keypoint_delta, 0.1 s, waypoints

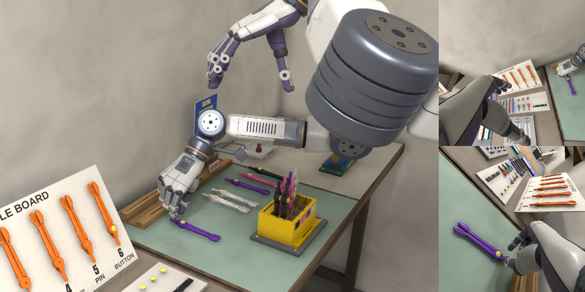R -77 603 1017, -16 98 10, -53 0 -84, 4, tips 15 33 124, 16 61 126, 6 43 75, -10 40 66, -21 39 59. L 60 211 769, 0 100 0, 98 0 -18, 96, tips 15 12 123, 21 -106 124, 4 -106 125, -13 -107 122, -28 -104 102. Base. Camera 643, 1 39 92, 100 -4 0

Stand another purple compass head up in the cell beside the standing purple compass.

R497502501505501504501501496t500499499i500500500m500500499r500500500l500500500 L501500500 B500500500
